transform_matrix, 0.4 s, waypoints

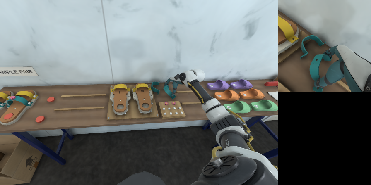R 516 -551 21, 5 24 -97, 98 -21 0, 83, tips 15 -4 125, 23 97 126, 6 91 125, -10 43 56, -22 41 51. Base. Head -30 40. Camera 111 -47 583, 60 -38 -71, -49 -87 4
matrix: 0.205 0.978 0.049 0.516 0.948 -0.211 0.237 -0.551 0.241 -0.003 -0.970 0.021; gripper: 0.083; thumb: 0.015 -0.004 0.125; index: 0.023 0.097 0.126; middle: 0.006 0.091 0.125; ring: -0.010 0.043 0.056; little: -0.022 0.041 0.051
base: 0.000 0.000 0.000
head: -0.518 0.698

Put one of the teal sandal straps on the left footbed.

matrix: 0.199 0.978 0.070 0.515 0.918 -0.211 0.337 -0.559 0.344 -0.003 -0.939 0.019; gripper: 0.068; thumb: 0.014 0.004 0.126; middle: 0.006 0.083 0.125; little: -0.021 0.041 0.051
base: 0.000 0.000 -0.001
head: -0.515 0.699
